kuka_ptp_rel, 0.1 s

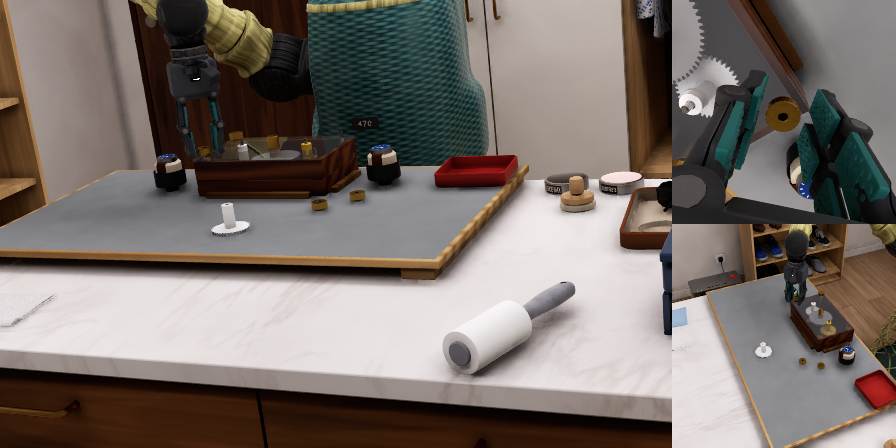R joints 141 31 44 100 -50 -73 14, 732 -158 125, 1 0 -100, 52 -85 1, 36. Torso joints 450. Camera 2530 615 540, -91 -28 -29, -25 96 -13

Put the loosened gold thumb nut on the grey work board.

PTP_REL {A1 1.65, A2 -1.46, A3 -2.70, A4 0.27, A5 2.05, A6 2.11, A7 10.71}
